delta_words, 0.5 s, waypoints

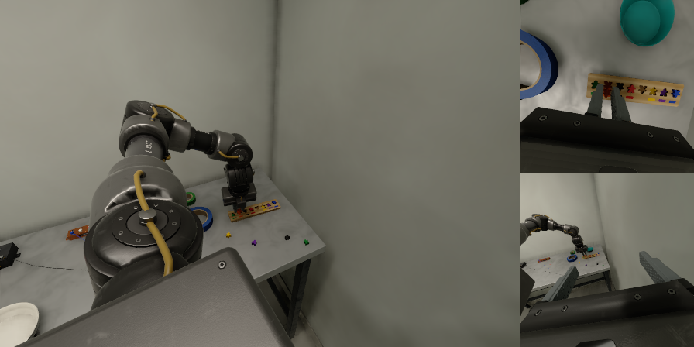R 357 228 39, -23 20 95, 96 -9 26, 110. L -78 633 626, -7 96 26, 96 0 27, 16. Camera 674, 0 60 80, 100 0 0

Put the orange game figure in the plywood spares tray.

R right 0 L left 2 down 7 away 10 ccw 6 close 2
